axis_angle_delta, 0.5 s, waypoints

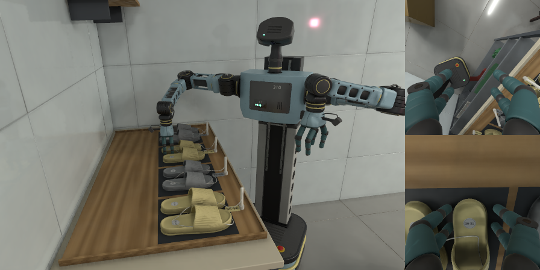R 337 -453 25, 0 0 -100, -78 -62 0, 70, tips 19 -43 132, 19 43 131, -19 43 131, -19 -43 131. L 399 243 200, 0 0 -100, 93 -36 0, 70, tips 19 43 131, 19 -43 131, -19 -42 131, -19 43 131. Base. Camera 1342 364 599, -80 -48 -37, -51 86 -3

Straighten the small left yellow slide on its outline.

right position: 0.0 0.0 0.0; gripper: 3.5; thumb: 0.0 1.6 0.0; index: 0.0 -1.6 0.0; middle: 0.0 -0.8 0.0; ring: 0.0 0.8 0.0
left position: 0.0 0.0 0.0; gripper: 7.0; thumb: 0.0 0.0 0.0; index: 0.0 0.0 0.0; middle: 0.0 0.0 0.0; ring: 0.0 0.0 0.0
base: 0.0 0.0 0.0
